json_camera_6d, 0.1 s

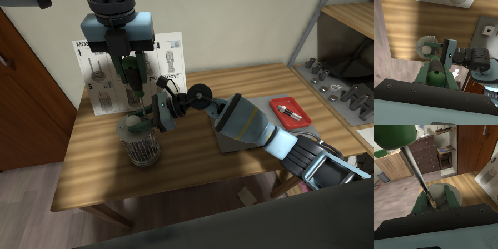R -158 -6 502, -94 33 14, -18 -77 61, 40. L -117 -106 381, -1 60 80, 100 -5 5, 32. Base. Head -12 52. Camera 1338, 0 -61 -79
{"right": {"position": [-0.158, -0.006, 0.502], "rotation": [-0.304, -0.549, -0.779, -0.179, -0.770, 0.613], "gripper": 0.040}, "left": {"position": [-0.117, -0.106, 0.381], "rotation": [-0.072, -0.796, 0.601, 0.997, -0.054, 0.047], "gripper": 0.032}, "base": [0.000, 0.000, 0.000], "head": [-0.209, 0.909]}

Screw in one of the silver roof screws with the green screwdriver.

{"right": {"position": [-0.158, -0.006, 0.502], "rotation": [-0.307, -0.547, -0.779, -0.180, -0.771, 0.611], "gripper": 0.001}, "left": {"position": [-0.117, -0.106, 0.382], "rotation": [-0.502, -0.693, 0.517, 0.865, -0.394, 0.310], "gripper": 0.000}, "base": [0.000, 0.000, 0.000], "head": [-0.208, 0.909]}
